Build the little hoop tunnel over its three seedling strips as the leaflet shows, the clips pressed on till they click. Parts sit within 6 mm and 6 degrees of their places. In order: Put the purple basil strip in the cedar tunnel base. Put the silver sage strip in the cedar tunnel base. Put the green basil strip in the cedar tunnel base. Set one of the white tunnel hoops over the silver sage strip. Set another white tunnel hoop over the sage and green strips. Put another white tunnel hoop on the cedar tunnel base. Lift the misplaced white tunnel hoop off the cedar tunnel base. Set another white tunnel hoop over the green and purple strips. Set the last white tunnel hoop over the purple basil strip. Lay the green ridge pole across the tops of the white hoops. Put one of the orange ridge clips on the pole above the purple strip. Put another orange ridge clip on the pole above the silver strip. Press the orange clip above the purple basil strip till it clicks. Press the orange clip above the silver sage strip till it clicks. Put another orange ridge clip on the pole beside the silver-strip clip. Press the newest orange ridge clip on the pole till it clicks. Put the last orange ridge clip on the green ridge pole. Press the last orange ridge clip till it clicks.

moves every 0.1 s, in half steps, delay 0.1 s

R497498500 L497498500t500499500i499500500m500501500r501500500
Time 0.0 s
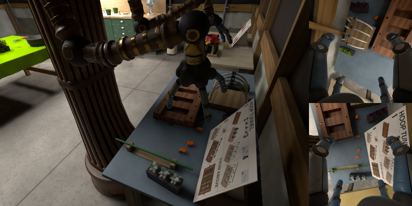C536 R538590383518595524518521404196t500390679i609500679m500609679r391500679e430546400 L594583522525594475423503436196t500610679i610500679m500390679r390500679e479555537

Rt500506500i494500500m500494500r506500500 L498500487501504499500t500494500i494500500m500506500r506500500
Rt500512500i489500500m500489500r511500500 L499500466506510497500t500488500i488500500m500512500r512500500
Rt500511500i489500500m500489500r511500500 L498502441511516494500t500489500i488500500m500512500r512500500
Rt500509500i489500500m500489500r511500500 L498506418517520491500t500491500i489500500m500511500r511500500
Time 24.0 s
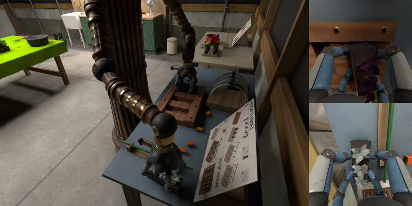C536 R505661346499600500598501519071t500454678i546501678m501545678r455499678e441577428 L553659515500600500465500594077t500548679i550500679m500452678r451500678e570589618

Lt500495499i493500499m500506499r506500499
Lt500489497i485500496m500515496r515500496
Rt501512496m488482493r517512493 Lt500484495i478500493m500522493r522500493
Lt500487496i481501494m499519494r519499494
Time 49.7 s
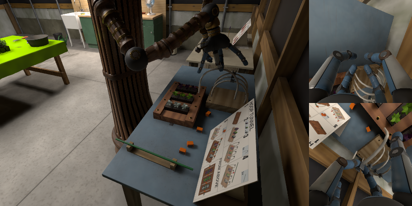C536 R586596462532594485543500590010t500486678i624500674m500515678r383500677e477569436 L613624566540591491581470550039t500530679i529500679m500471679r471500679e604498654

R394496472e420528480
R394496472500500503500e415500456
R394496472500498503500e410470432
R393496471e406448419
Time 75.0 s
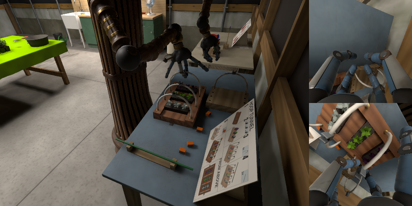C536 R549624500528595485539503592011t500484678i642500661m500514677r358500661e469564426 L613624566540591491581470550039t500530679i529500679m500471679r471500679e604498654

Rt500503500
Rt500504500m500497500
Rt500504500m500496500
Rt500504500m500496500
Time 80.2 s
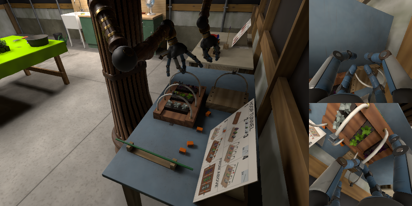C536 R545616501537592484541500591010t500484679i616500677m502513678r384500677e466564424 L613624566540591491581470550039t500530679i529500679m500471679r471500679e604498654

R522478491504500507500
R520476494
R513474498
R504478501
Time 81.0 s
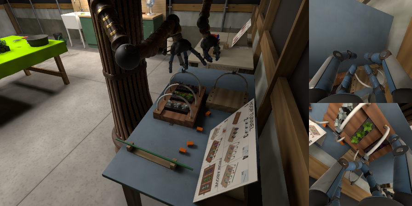C536 R549611500533593486541499591000t500494673i616500677m505507675r384500677e469562424 L613624566540591491581470550039t500530679i529500679m500471679r471500679e604498654

Rr475500483
Rt500502502
Rt500505500
Rt500507496i500500501m500491495r501500501
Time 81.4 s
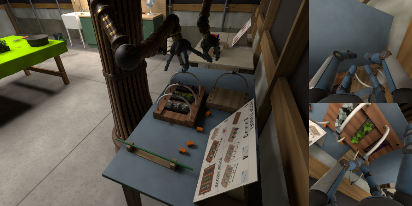C536 R549611500533593486541499591004t500490679i645500658m500513678r354500657e469562424 L613624566540591491581470550039t500530679i529500679m500471679r471500679e604498653

Rt500505496 L491500492497500500500t500495500i495500500m500504500r505500500
Rt500494499i499500501m500499498 L484506476494502500500t500489500i489500500m500510500r510500500
Rt500486501i500500499m500510501r500500499 L475516457490504502500t500488500i487500500m500512500r512500500
Rt500485502i501500499m500514503 L463524437487508505500t500488500i487500500m500512500r513500500
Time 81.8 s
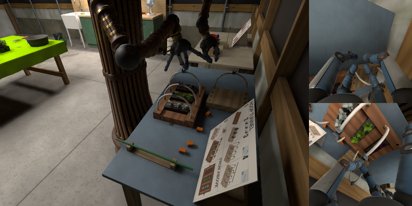C536 R549611500533593486541499591000t500491677i644500659m500510676r355500658e469562424 L611625562539591488582471550027t500522679i523500680m500476679r477500679e604500653

Rt500488502r498500498 L455528422486508506500t500498499i496500498m500503498r504500498
Rt500494501m500507502r497500497 L451530415487508507500t500493497i489500495m500510495r510500495
Rr497500497 L451530415492508506500t500497500i497500500m500504500r503500500
Rr495500496 L452530414496508504500t500496498i494500497m500505498r506500498
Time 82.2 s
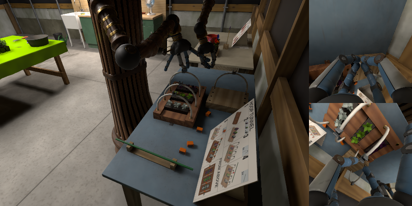C536 R549611500533593486541499591027t500476679i646500657m500523679r358500661e469562424 L601632545534591477586480547008t500514677i512500677m500486676r487500677e607513647

R494502500500500497500r497500497 L452530414496508507500t500496498i493500496m500506497r506500497
R489508500501498496500 L452530417489510512500t500501500i501500500m500499500r499500500
R483514501501496493500r496500496 L455528425484510517500t500498500i497500500m500502500r502500500
R480516503500496492500 L461524433481510523500i497500499
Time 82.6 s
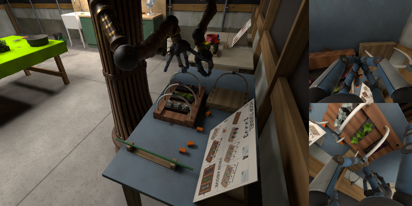C536 R548612500535593487540498592028t500476679i646500658m500524679r359500662e468562424 L591640526525592470590489542007t500513678i512500678m500487677r488500677e611527633

R480514503501496490500r495500496 L466520440481512529500t500496498i494500497m500506497r505500497
R482514502503496491500r495500496 L471520446483512530500t500499501i501500501m500500501r499500501
R486512500503498494500r496500496 L473520447487512532500t500499499i498500499m500501499r501500499
R492506500r499500499 L473520444490512534500t500498499i497500499m500503499r503500499
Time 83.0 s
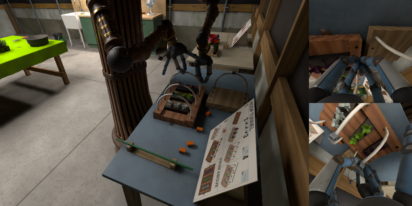C536 R544616501541590488537495593028t500476679i646500658m500524679r355500658e461564422 L583645513504591458593513535007t500513679i512500679m500487678r488500678e612530628

Rr498500498 L474518443492510531500t500499499i501500500m500501500r500500501
R497500500500498500500 L476516447496508524500r500500501
L479510461499506516500t500499500i501500500
L488502481500502508500
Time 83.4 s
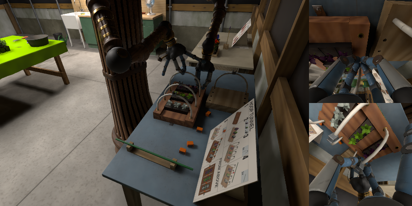C536 R544616501542590489536494593028t500476679i646500658m500524679r356500659e460564421 L577649501482588456590532528007t500513679i513500679m500486679r488500679e618525612

hold
hold
hold
hold
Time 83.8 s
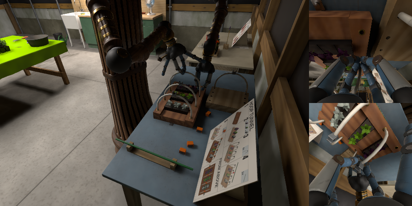C536 R544616501542590489536494593028t500476679i646500658m500524679r356500659e460564421 L577649500480587456590534528007t500513679i513500679m500486679r488500679e620523607

L497500500
R497500497
R497500497
hold
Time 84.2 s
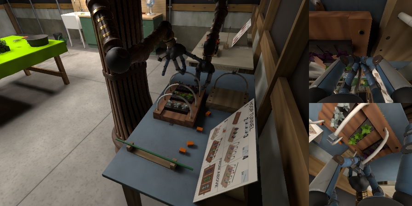C536 R544617500542590489536494593028t500476679i646500658m500524679r356500659e459564421 L577650499480587456590534528007t500513679i513500679m500486679r488500679e620523607

hold
Rt500503500m500497500r498500498 L496498499
Rt500505500m500495500 L496498496
R494496500500502500500t500505500m500494500 L493498493
Rt500505500m500494500 L491498492
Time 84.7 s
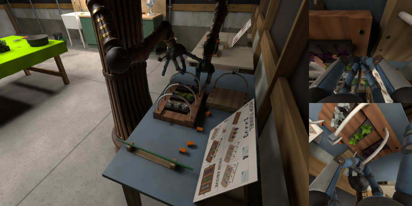C536 R544617500542590489537494593022t500480679i646500658m500521679r357500660e459564421 L576650499480587456590534528007t500513679i513500679m500486679r488500679e620523606

Rt500505500m500494500 L491498492
Rt500505500m500494500 L494498492
Rt500501499m500498499 L494498492
Rt500509494i497500502m500487492r499500499 L494498495
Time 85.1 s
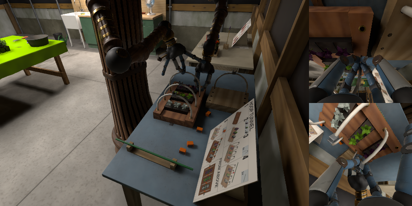C536 R544616500542590489537494593013t500483680i646500658m500516680r357500660e459564421 L575650497480588456590534528007t500513679i513500679m500486679r488500679e620524605

Rt500518489i493500506m500475483r502500502 L496498496499500499500
Rt500524484i492500506m500466475r506500505 L494498495
Ri492500506r508500506 L494498495
R497498500500502500500i492500506r508500506 L493498493
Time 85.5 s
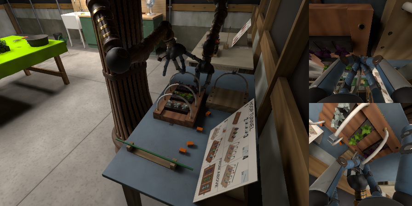C536 R544616500542590489537495593010t500485678i639500663m500514678r361500664e459564421 L575650496481587455590534528007t500513679i513500679m501487679r488501679e619525605

Ri492500505m500468477r506500504 L493498493m499501500
R496498502500502500500i492500505r502500501 L493498493i499500500m498501500
R496498502500504500500i492500505 L491498492
Ri492500505r498500498 L493500490r500497500
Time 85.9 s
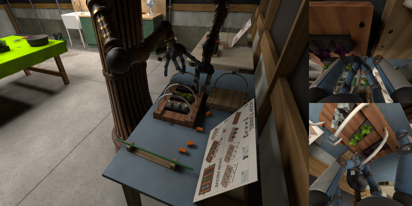C536 R544616500541590488539495592010t500485678i629500669m500514678r374500673e460564422 L575649495481587455590534528006t500514679i514501679m502488678r488502679e619526604

R496498502500502500500i492500505 L493500490m496500501
R497498500501502499500i491500504 Lm495499501r499496500
Ri492500504 Lm494499501
Lm493498501r499495500
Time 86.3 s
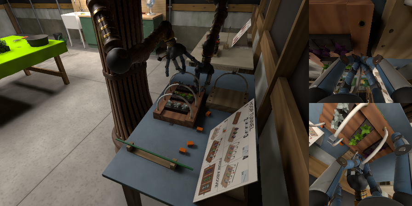C536 R544616500541590488540494591010t500485678i619500675m501514678r377500675e460565422 L574649495481587456590534528005t500514679i514501680m503489678r488502679e619526604

hold
Lm492497501r499494500
R497496503 Lm491497501
R496492502 Lr499493500
R496492502 Lm490497502r499493501
R496490502 L493498493499500501500r499492501
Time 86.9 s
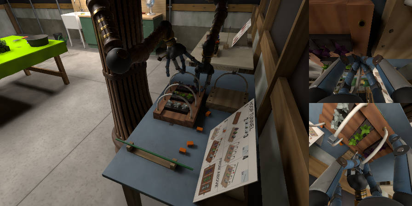C536 R544616500541590487541494591010t500485678i616500677m501514678r377500675e459565422 L574650495481588456590534528005t500514679i514501680m503489678r488502678e619526604

Lm489497502
L493498490m489496502r499492501
R496490502499500499500 L491498489m488496502
Lr499491501
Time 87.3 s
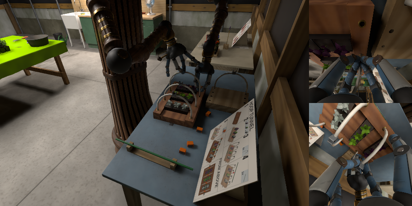C536 R544616500541590487541494591010t500485678i616500677m501514678r377500675e460565422 L574649495480587456590534528006t500514679i514501680m503489678r488502679e620526603

Lm487496502
hold
Rm498469477r494500496 Lm486496501r498490500
hold
Lm485495501
R499492501 Lm484495502r499489501
R501494501500500500500 L493498493
R502492504499500501500 L494498495m483495502r499489501
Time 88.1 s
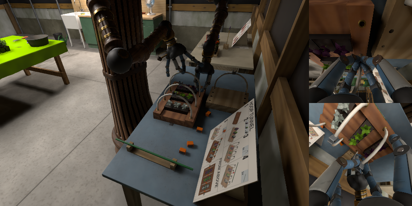C536 R544616500541590487541495591010t500485678i616500677m501514678r376500674e460565422 L574650495480587456590534528006t500513679i514501680m502488678r488502679e620526603

R502492507497500500500 L494498495r499489500
R503494508496500499500
R505492510497500500500 Lm484496501
R505492510497500500500m497470479
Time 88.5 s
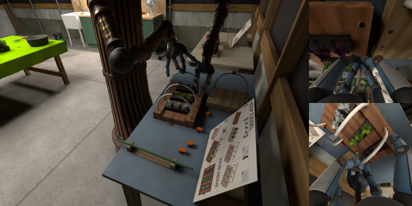C536 R544616501540590485541497591010t500484679i616500677m501513678r376500674e463565423 L575650495480587456590534528007t500513679i513500679m501487679r487500679e620525604

R503494511497498500500 Lm483497501r501489499
R503494511497498500500t501526484m497472480
R505492510
R505492510
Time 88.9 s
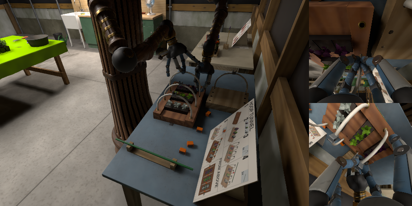C536 R545616501538591482541500591010t500482679i616500677m501511677r376500674e466565425 L575650495480588456590534528006t500513679i513500679m501487679r486500679e620525604

Rt500526483m499471477 Lr502489499
R503494508
hold
Lm483497500
R502494504503498497500 Lr503489498
R500494500505496494500 L491498489m482497500
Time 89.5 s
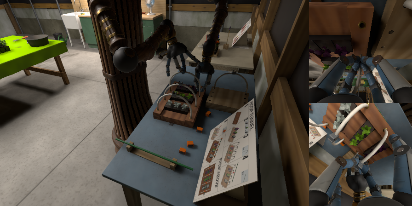C536 R545616502538591482541501591009t500481680i616500677m501510676r376500674e467565426 L575649496480587456590534528006t500513679i513500679m501487679r486500680e620525604

R497494497507496493500
R497494494508498494500 L490498488m482498500
R498494496 L491498486r504489498
L491498486
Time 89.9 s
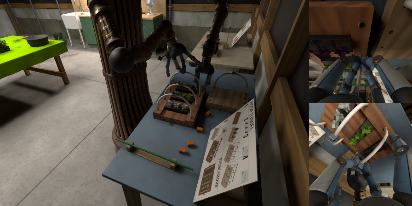C536 R544616501541590486540496592009t500482679i616500677m501511677r376500674e462565423 L575650495480587456590534528006t500513679i513500679m501487679r486500680e620526604

L490498485r504488498
L488498483r504488497
L488498483m481498500r504488497
L488498483
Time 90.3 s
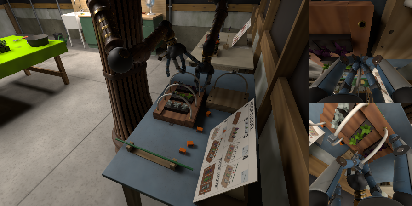C536 R544616501541590486540496592009t500482679i616500677m501511677r376500674e461565423 L575649495480588456590534528006t500513679i513500679m501488679r487501679e620526603

Rt500525485m499470477 L490498482m480497500
R499494499 L488498481
Lr504486498
Lm478496500
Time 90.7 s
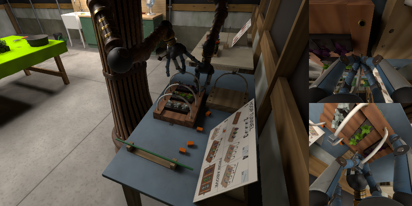C536 R544616501541590486540496592009t500482679i616500677m501511677r376500674e461565422 L574649495480588456590534528005t500513679i514501680m502489678r488502679e620526603

hold
Lr504485497
Rm499469476 Lm477496500
R501492499503500497500 L490496485r503484497
R503490497 L490494488497502500500m476495501
R503490494 L491492489
R501490496501500499500 L491490489m476495501r504484498
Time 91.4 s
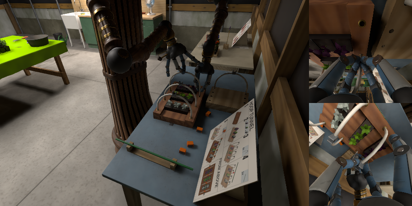C536 R544616501541590487540495591009t500483679i616500677m501511677r376500674e460565422 L574649495480588456590534527005t500513679i514501680m502488678r487501679e620526603

L490488488m476496500r504484497
L490486488m476496500r505484497
Rt500523486m498468475 L490484488m475496500
L490482488m475496499
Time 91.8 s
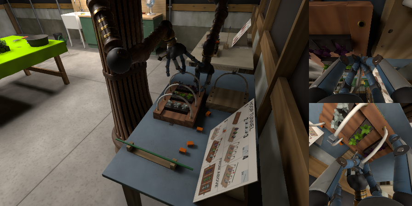C536 R544616501541590488540494591009t500483679i616500677m501512677r376500674e460565422 L575649495481588456590534527006t500513679i514500680m501487679r487500679e620525603

R501488496 L488482486
L488482486m475497498
Lr506485496
hold
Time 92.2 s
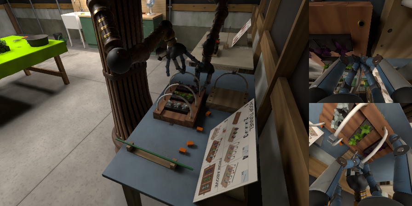C536 R544616501541590488540494591010t500483679i616500677m502512677r376500674e460565422 L575648495481588457590533527007t500513679i513500679m501487679r487500680e620524603

hold
R498494496 L491490492m474498498r506485495
R498498496497500497500 L494494497494498503500
R497498494m498467474 L497496500m475499498r507485495
R497496494500500497500 L497496503
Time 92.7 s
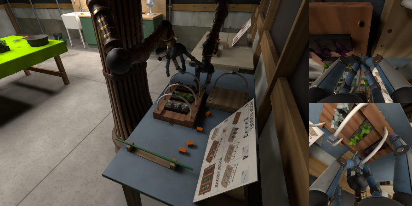C536 R544616500541590487540495591009t500483679i616500677m501512677r376500674e460565422 L575648496481588456590534528008t500513679i513500679m499485680r485499680e620525604

R498496496 L497496503m477502497r511488494
R500496497499500499500 L497494503m479504496r513490493
R500496500496500502500 L499494504m481506495r515491492
R503496503494500500500 L500494506m482508494r516492491
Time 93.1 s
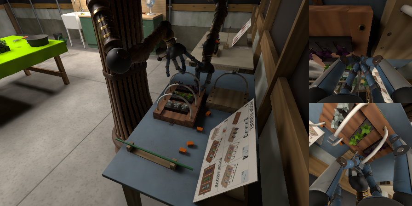C536 R544616500542590487540494591009t500483679i616500677m501512677r376500674e460565422 L575649497480587455590534528012t500513679i513500679m495481682r481495682e619524606

R503496506494500500500 L500494506m483510493r518493490
R503496508493500502500 L499494504499500501500m484511492r519494488
R505496510 Lm485513491r521495487
R505496510496500502500 Lm486514491r522495487
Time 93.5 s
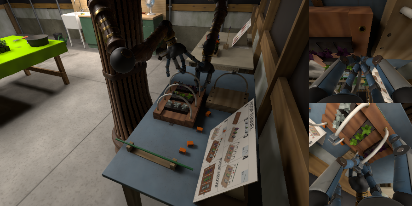C536 R544616501540590483540499591009t500483680i616500677m500511677r376500674e464565424 L576649498480587455590535527012t500513679i513500679m493481682r480494682e620524607

R505496510496500502500 Lm487515490r523496486
R506496511 Lm488516490r524497486
R505496510499498499500 Lm488517489r526498484
Lm489518489r526498484
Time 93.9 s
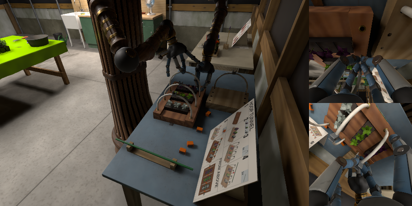C536 R545616502538590480541503591009t500481680i616500677m500510676r376500674e468565426 L575649498480587455590535527011t500513679i513500679m494482681r481496682e619524607

Lm490518489r527499483
Lm491519488r528499482
L502494507t500503500i502500500m492516488r525498483
L507494507501500499500t500508500i508500500m496505493r492500501
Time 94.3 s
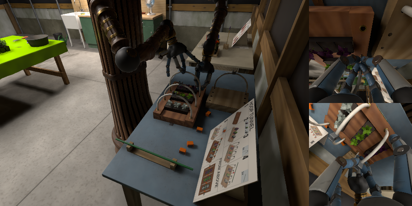C536 R545616502538590480541503591009t500481680i616500677m500510676r376500674e469565427 L575649498479587455590535527010t500513679i513500679m494484680r497498673e620524607

R504494504504498498500t500526484m499470476 L507494507t500513500i510500498m502491497r472501510
R503492503 L503496506t500514500i512500499m510482503r471502512
R504490501 L500496506t500509500m511486503r474500510
R503490500504498496500 L499496507m507490504
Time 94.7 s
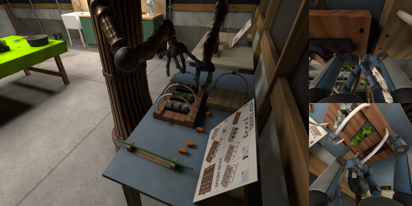C536 R545616502538590481540502591009t500481680i616500677m501510676r376500674e468565426 L577648499480587455590535527025t500525679i523500678m493481675r484500675e620521607

R504488498 L500496508i505500501r493500502
R504488496504500496500 L502494510i505500501
R504488496504500496500 L502490513
R501488496t500527483m499472478 L503488514i501500500
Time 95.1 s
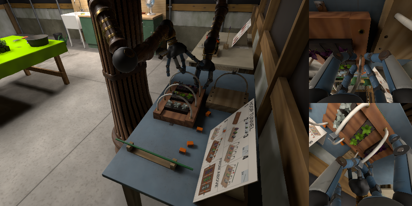C536 R545616502539590483540500591009t500481680i616500677m501510677r376500674e466565425 L577647501480587455590535527039t500529679i530500679m499471679r471500679e620520608

R503490494503498497500 L503488514i499500500
L503488514
R501488496503500497500 L502490513501500499500
R501490496t500525484m498469477 L502492510
